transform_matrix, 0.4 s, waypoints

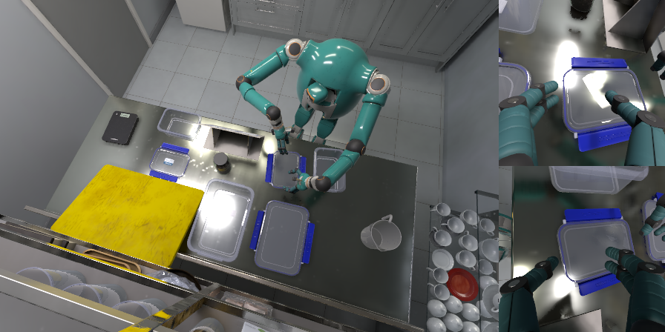R 452 -29 954, 17 49 -85, 91 26 33, 70, tips 0 -44 146, 12 43 147, -12 43 147. L 614 78 945, 4 -66 -75, -94 -27 19, 70, tips 0 44 145, 12 -43 147, -12 -43 147. Base. Camera 1045 156 2246, -28 -22 -93, -53 85 -4
right matrix: -0.388 0.906 0.168 0.452 0.829 0.263 0.494 -0.029 0.403 0.331 -0.853 0.954; gripper: 0.070; thumb: 0.000 -0.044 0.146; index: 0.012 0.043 0.147; middle: -0.012 0.043 0.147
left matrix: 0.328 -0.944 0.035 0.614 -0.701 -0.268 -0.661 0.078 0.633 0.192 -0.750 0.945; gripper: 0.070; thumb: 0.000 0.044 0.145; index: 0.012 -0.043 0.147; middle: -0.012 -0.043 0.147
base: 0.000 0.000 0.000

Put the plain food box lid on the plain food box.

right matrix: -0.390 0.905 0.170 0.449 0.828 0.263 0.495 -0.024 0.403 0.334 -0.852 0.879; thumb: 0.000 -0.045 0.146
left matrix: 0.327 -0.944 0.039 0.616 -0.701 -0.270 -0.660 0.072 0.634 0.189 -0.750 0.879; thumb: 0.000 0.045 0.145
